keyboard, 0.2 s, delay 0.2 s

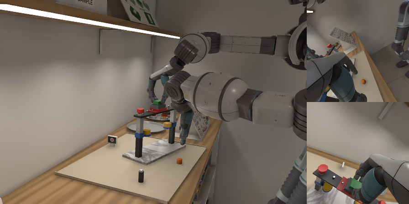R 36 242 1320, 0 100 -1, -80 0 60, 26, tips 21 33 153, 33 80 154, 9 79 154. L 144 356 1128, -1 100 0, -23 0 -97, 46, tips 22 -13 153, 22 -103 155, 9 -54 92. Base. Camera 1327, 1 19 98, 100 -5 0

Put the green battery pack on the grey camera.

R> f1 x1 thumb -1 -9 1 index -1 5 1 middle 1 5 2 L> x1
